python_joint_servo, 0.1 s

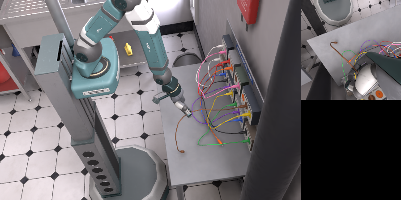R joints 25 34 138 -20 -134, 437 -210 295, 50 -70 -51, 5 61 -79, 0, tips 17 41 107, 19 51 108, 7 45 62. Torso joints 900. Camera 326 -975 1359, -4 64 -76, 99 -9 -13
arm.servo_j([0.428, 0.600, 2.403, -0.354, -2.344])
arm.gripper.move(0.000)
arm.move_thumb(0.017, 0.041, 0.107)
arm.move_index(0.019, 0.051, 0.108)
arm.move_middle(0.007, 0.045, 0.062)
torso.move(0.900)

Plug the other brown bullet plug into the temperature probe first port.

arm.servo_j([0.343, 0.647, 2.428, -0.422, -2.263])
arm.move_thumb(0.018, 0.047, 0.104)
arm.move_index(0.020, 0.046, 0.105)
arm.move_middle(0.007, 0.045, 0.063)
